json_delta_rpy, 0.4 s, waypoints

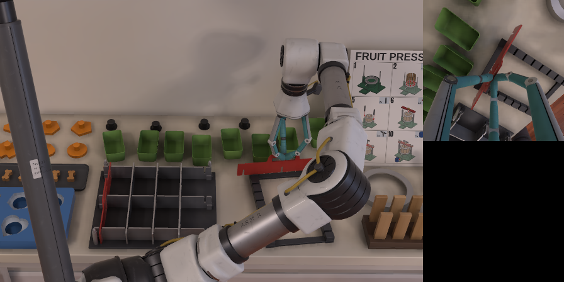R 422 -591 927, 0 0 -100, -98 22 0, 0, tips 0 -7 198, 4 3 199, -3 3 199. Base. Camera -563 -7 1980, 69 -27 -67, -34 -94 3

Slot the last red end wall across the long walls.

{"arm": {"position": {"x": -2.6, "y": 20.9, "z": 43.9}, "rotation": {"roll": 0.1, "pitch": 0.1, "yaw": 14.8}, "grip": 0.24, "thumb": {"thumb_x": 0.0, "thumb_y": 25.0, "thumb_z": -11.6}, "index": {"index_x": -31.3, "index_y": -19.2, "index_z": -19.0}, "middle": {"middle_x": 31.0, "middle_y": -19.2, "middle_z": -19.3}}}
